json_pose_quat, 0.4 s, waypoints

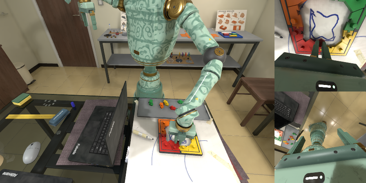R 386 -144 1207, 0 0 -100, 0 -100 0, 110. L 357 558 778, 0 0 -100, -57 82 0, 11. Base. Camera 734 708 1390, -49 -60 -63, -76 65 -3
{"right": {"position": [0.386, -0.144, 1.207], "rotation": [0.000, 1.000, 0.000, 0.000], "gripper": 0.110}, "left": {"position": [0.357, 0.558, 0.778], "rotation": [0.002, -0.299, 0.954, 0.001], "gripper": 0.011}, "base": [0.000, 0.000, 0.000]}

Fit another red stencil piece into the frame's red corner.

{"left": {"position": [0.357, 0.557, 0.777], "gripper": 0.026}}
